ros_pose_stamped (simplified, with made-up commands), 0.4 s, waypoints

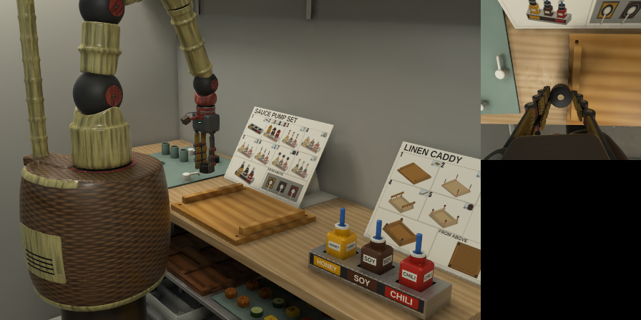R 487 6 122, 0 1 -100, -26 -97 -2, 46. Base. Camera -937 -1148 664, 78 56 -28, 58 -82 0
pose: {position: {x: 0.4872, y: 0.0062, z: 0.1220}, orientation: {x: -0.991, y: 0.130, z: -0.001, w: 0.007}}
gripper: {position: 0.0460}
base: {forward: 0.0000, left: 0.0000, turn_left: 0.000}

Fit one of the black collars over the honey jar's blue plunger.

pose: {position: {x: 0.4346, y: -0.1377, z: 0.1488}, orientation: {x: -0.999, y: 0.051, z: -0.001, w: 0.000}}
gripper: {position: 0.0385}
base: {forward: 0.0000, left: 0.0001, turn_left: 0.000}
